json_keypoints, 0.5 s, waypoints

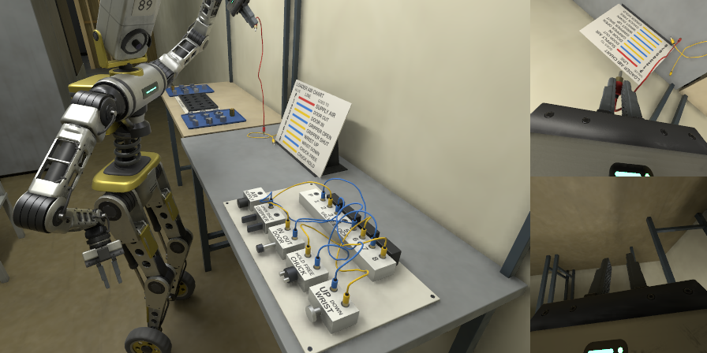R 45 -347 705, 38 -44 -81, 76 65 0, 26. L 404 368 1409, 62 -17 -77, -51 66 -56, 11. Base. Camera 603 -1008 1491, -10 87 -49, 99 11 0
{"right": {"points": [-0.9, -294.0, 802.4, 27.7, -361.5, 704.6, 62.1, -331.7, 704.7]}, "left": {"points": [329.9, 388.3, 1500.9, 396.3, 378.1, 1400.2, 412.1, 357.7, 1417.4]}, "base": [0.0, 0.0, 0.000]}

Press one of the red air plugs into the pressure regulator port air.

{"right": {"points": [-1.0, -294.0, 802.4, 27.6, -361.5, 704.7, 62.0, -331.6, 704.8]}, "left": {"points": [329.8, 388.2, 1501.0, 399.0, 374.5, 1403.4, 409.2, 361.3, 1414.5]}, "base": [0.1, 0.1, 0.000]}
